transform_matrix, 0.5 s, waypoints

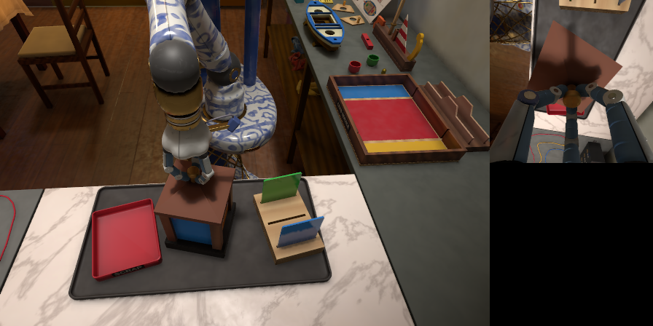R 474 -221 240, 0 0 -100, 83 -56 0, 14, tips 0 -15 146, 14 8 145, -12 8 146. Base. Camera 868 -285 737, -59 27 -76, 39 92 3
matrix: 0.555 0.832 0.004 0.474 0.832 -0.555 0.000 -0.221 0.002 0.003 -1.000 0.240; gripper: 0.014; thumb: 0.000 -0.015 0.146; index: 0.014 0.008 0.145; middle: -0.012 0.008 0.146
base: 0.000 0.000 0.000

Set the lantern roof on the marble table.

matrix: 0.528 0.849 0.003 0.483 0.849 -0.528 -0.003 -0.161 -0.001 0.004 -1.000 0.287; gripper: 0.000; thumb: 0.000 -0.002 0.139; index: -0.004 -0.002 0.134; middle: 0.006 -0.004 0.134
